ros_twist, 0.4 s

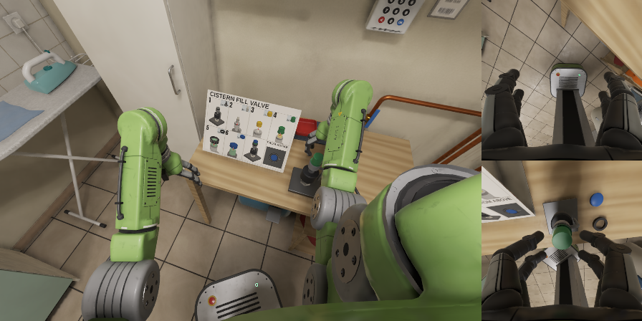R 442 -430 238, 0 0 -100, -66 -75 0, 54, tips 19 -35 146, 18 36 146, -18 36 146, -18 -35 146. L 450 89 267, 0 0 -100, 0 -100 0, 126, tips 18 74 147, 18 -74 147, -18 -74 147, -18 74 147. Base. Camera 101 -22 835, 54 -16 -82, -29 -96 0

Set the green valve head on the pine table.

right_twist: {linear: {x: -0.003, y: -0.001, z: -0.056}, angular: {x: 0.00, y: 0.00, z: 0.00}}
right_gripper: {position: 0.021}
right_thumb: {thumb_x: 0.000, thumb_y: 0.037, thumb_z: 0.000}
right_index: {index_x: 0.000, index_y: -0.035, index_z: 0.000}
right_middle: {middle_x: 0.000, middle_y: -0.035, middle_z: 0.000}
right_ring: {ring_x: 0.000, ring_y: 0.035, ring_z: 0.000}
left_twist: {linear: {x: 0.000, y: 0.000, z: 0.000}, angular: {x: 0.00, y: 0.00, z: 0.00}}
left_gripper: {position: 0.126}
left_thumb: {thumb_x: 0.000, thumb_y: 0.000, thumb_z: 0.000}
left_index: {index_x: 0.000, index_y: 0.000, index_z: 0.000}
left_middle: {middle_x: 0.000, middle_y: 0.000, middle_z: 0.000}
left_ring: {ring_x: 0.000, ring_y: 0.000, ring_z: 0.000}
cmd_vel: {linear: {x: 0.000, y: 0.000}, angular: {z: 0.000}}
